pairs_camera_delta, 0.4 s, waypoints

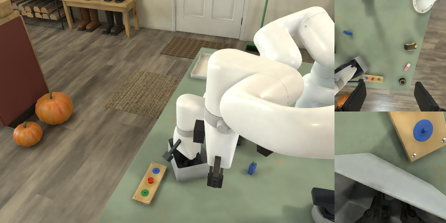R 74 176 1043, 3 76 64, -66 -47 59, 30. L 114 124 638, 3 76 64, -23 63 -74, 89. Camera 841, -3 -76 -64

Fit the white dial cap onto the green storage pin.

R: position x=+0 y=+0 z=+0 rotation rx=-0.4 ry=-0.2 rz=+0.2 grip=-18
